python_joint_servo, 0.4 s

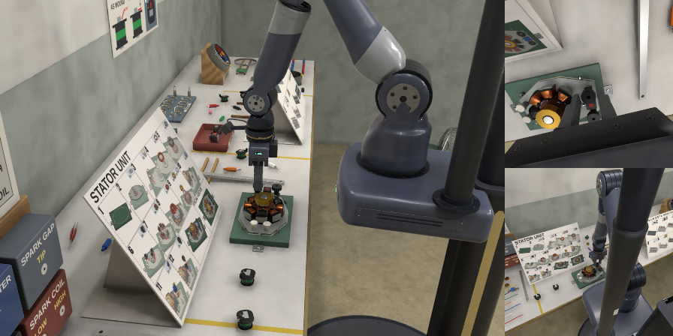R joints 3 46 116 1 18 166, 376 -15 865, 0 0 -100, 19 -98 0, 31. Torso joints 587. Base. Camera 148 1086 1483, 19 -87 -46, -97 -22 2
arm.servo_j([0.050, 0.799, 2.027, 0.011, 0.316, 2.895])
arm.gripper.move(0.031)
torso.move(0.587)
base.move(0.000, 0.000, 0.000)

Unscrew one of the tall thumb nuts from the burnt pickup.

arm.servo_j([0.049, 0.801, 2.026, 0.019, 0.312, 2.012])
arm.gripper.move(0.021)
